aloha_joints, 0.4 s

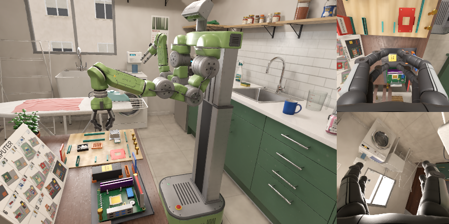R joints 72 -5 86 87 115 155 -5, 221 -632 1230, 24 -75 -62, 74 56 -39, 126, tips 18 -74 147, 18 74 147, -18 74 147, -18 -74 147. L joints 5 24 71 16 58 -146 55, 608 247 979, -1 1 -100, -100 -3 1, 16, tips 18 16 146, 18 -16 147, -18 -16 146, -18 16 146. Torso joints 670. Base. Camera 574 1171 1381, -28 -90 -34, -96 28 4
[0.091, 0.422, 1.238, 0.281, 1.010, -2.544, 0.958, 0.13, 0.018, 0.016, 0.146, 0.018, -0.016, 0.147, -0.018, -0.016, 0.146, -0.018, 0.016, 0.146, 1.264, -0.095, 1.495, 1.520, 1.999, 2.700, -0.092, 1.00, 0.018, -0.074, 0.147, 0.018, 0.074, 0.147, -0.018, 0.074, 0.147, -0.018, -0.074, 0.147, 0.670, 0.000, 0.000, 0.000]

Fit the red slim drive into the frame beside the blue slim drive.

[-0.009, 0.867, 0.713, 0.260, 0.850, -2.314, 0.872, 0.13, 0.018, 0.016, 0.147, 0.018, -0.016, 0.147, -0.018, -0.016, 0.146, -0.018, 0.016, 0.146, 1.267, -0.090, 1.515, 1.497, 1.992, 2.711, -0.101, 1.00, 0.018, -0.074, 0.147, 0.018, 0.074, 0.147, -0.018, 0.074, 0.147, -0.018, -0.074, 0.147, 0.666, 0.000, 0.000, 0.000]
